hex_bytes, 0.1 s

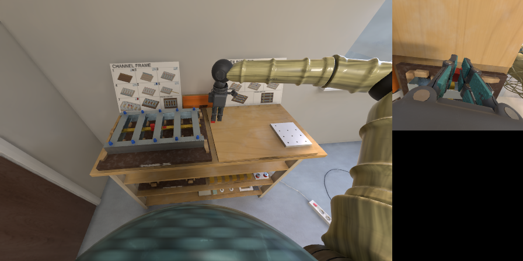R 107 438 527, 1 100 0, -8 0 -100, 13. Base. Head 0 46. Camera 553, 0 72 70, 100 0 0

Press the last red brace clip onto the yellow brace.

69182B7EB7FD8007C2FF7800800800800800
